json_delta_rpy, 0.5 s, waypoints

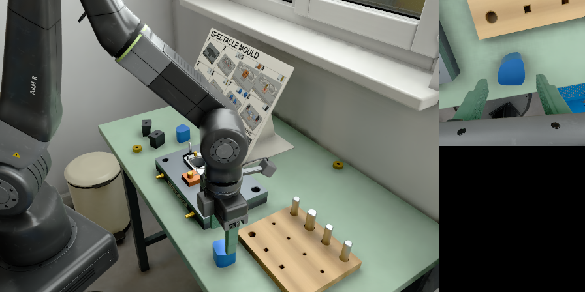R 249 -356 68, 0 0 -100, -52 -86 0, 61. Camera -166 -630 611, 69 47 -56, 56 -83 0

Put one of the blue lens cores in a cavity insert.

{"arm": {"position": {"x": 1.1, "y": 0.4, "z": -34.6}, "rotation": {"roll": 0.3, "pitch": -0.2, "yaw": -1.2}}}
